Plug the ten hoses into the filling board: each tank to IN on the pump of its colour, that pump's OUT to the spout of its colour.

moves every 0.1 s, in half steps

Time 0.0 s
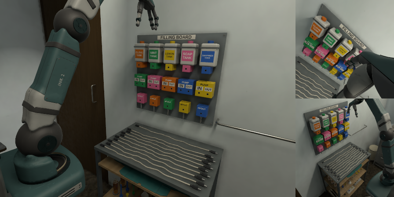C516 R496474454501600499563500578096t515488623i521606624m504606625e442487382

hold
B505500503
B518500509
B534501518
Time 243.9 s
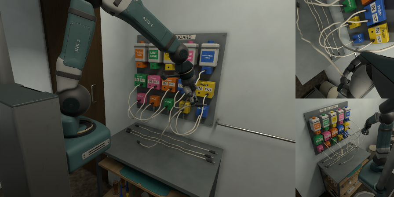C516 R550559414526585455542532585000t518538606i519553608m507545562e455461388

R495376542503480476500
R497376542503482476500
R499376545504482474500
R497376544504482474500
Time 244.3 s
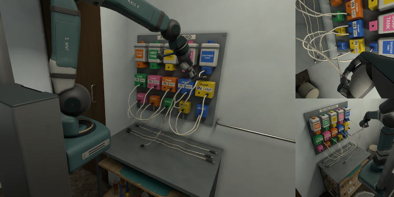C516 R551533423547580462535523591000t518538606i519553608m507545562e440459383

R495378544504482474500
R489386549504480474500
R468418565501474476500
R443456582498466479500
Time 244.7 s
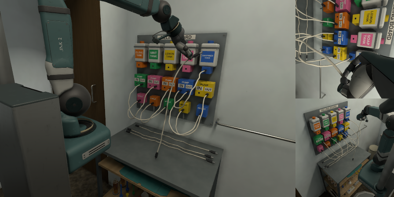C516 R547509436568569474521516596000t518538606i519553608m507545562e432459379

R424508586497464485500
R414546584496464491500
R411564581493464496500
R407566578490464500500
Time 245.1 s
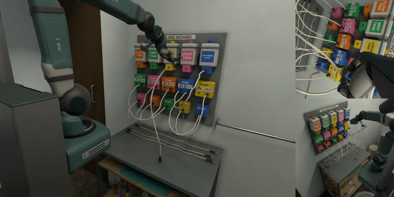C516 R531517453577563490497520598000t518538606i519553608m507545562e428460374

R400560573485464505500
R395552567479462510500
R395540559474464515500
R399532552472466516500
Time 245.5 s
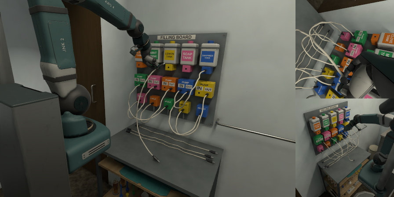C516 R513525464575566499474531591000t518538606i519553608m507545562e430459373

R402528548470466518500
R402526546468466518500
R402524546466466515500
R404524545466466513500
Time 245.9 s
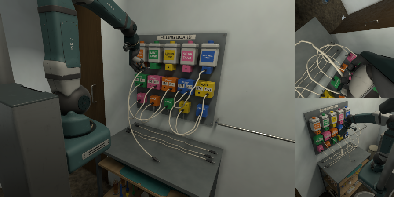C516 R492531475567575500447547570000t518538606i519553608m507545562e435459378

R405524543467466511500
R406526547467468511500
R417530562465468509500
R435536582468472507500
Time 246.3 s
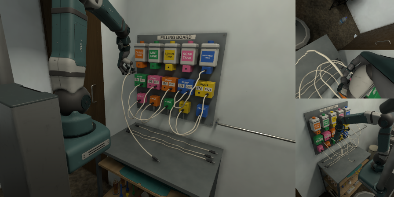C516 R477535483562578498431556547000t518538606i519553608m507545562e440459391

R478542602474482505500
R521544611483492502500
R553550607491500502500
R569556597498504502500
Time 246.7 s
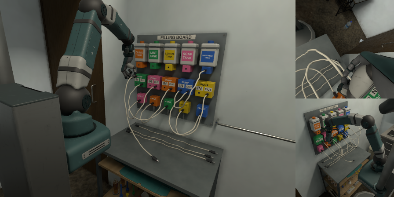C516 R480546507560580491427559533000t518538606i519553608m507545562e447468419

R577568578500508500500
R582576558500510500500
R573572540502510500500
R558558525502508498500
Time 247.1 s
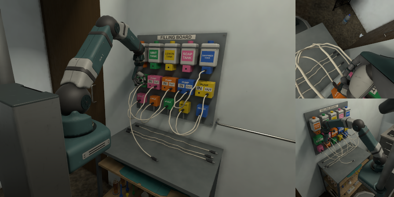C516 R495560519559580487429559538000t518538606i519553608m507545562e456481436

R534534511502506498500
hold
Rt501512493i502488493
Rt501508496i502492496
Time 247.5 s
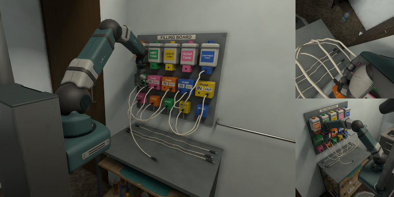C516 R498563520559580486430559539000t518538606i520553608m507545562e458484438

Rt500507496i501492496
hold
hold
hold
